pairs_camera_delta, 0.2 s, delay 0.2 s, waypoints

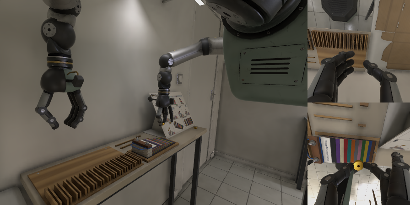R 46 104 809, -4 99 13, 48 -10 87, 18, tips 0 -20 144, 23 85 143, 0 17 146, -23 77 145. L -254 55 428, -4 99 14, -63 8 -77, 21, tips 0 20 144, 23 -19 147, 0 -19 147, -23 -18 146. Base. Camera 1166, 5 -99 -14

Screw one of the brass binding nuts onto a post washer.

R: position x=-31 y=+2 z=-26 rotation rx=+1.1 ry=-17.9 rz=-2.3 grip=-14 thumb thumb_x=+0 thumb_y=+23 thumb_z=-10 index index_x=+0 index_y=+0 index_z=+0 middle middle_x=+0 middle_y=-33 middle_z=-18 ring ring_x=+0 ring_y=+0 ring_z=+0 | L: position x=+1 y=+0 z=+0 rotation rx=+0.3 ry=+0.1 rz=-0.5 grip=+1 thumb thumb_x=+0 thumb_y=+0 thumb_z=+0 index index_x=+0 index_y=+0 index_z=+0 middle middle_x=+0 middle_y=+0 middle_z=+0 ring ring_x=+0 ring_y=+0 ring_z=+0 | base forward=+0 left=+0 turn_left=+0.0
